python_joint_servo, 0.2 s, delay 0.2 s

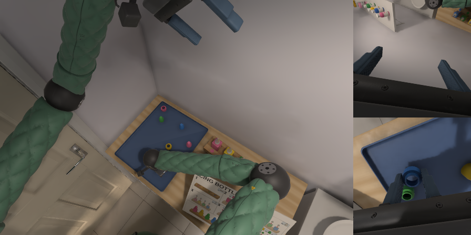R joints 77 34 -117 113 -116 64 -63, 586 -77 46, 0 0 -100, 48 88 0, 35. L joints 91 -6 -35 86 -95 97 -115, 659 -281 913, 0 -75 -67, 42 61 -68, 110. Torso joints 923. Base. Camera 335 -315 1169, 46 17 -87, 25 -97 -6
right.servo_j([1.347, 0.591, -2.040, 1.972, -2.025, 1.119, -1.106])
right.gripper.move(0.035)
left.servo_j([1.586, -0.102, -0.608, 1.509, -1.655, 1.686, -2.002])
left.gripper.move(0.110)
torso.move(0.923)
base.move(0.000, 0.000, 0.000)

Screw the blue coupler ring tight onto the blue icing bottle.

right.servo_j([1.444, 0.725, -2.042, 1.988, -1.921, 1.112, -1.270])
right.gripper.move(0.023)
left.servo_j([1.585, -0.099, -0.607, 1.511, -1.654, 1.687, -2.002])
base.move(0.000, 0.000, 0.001)
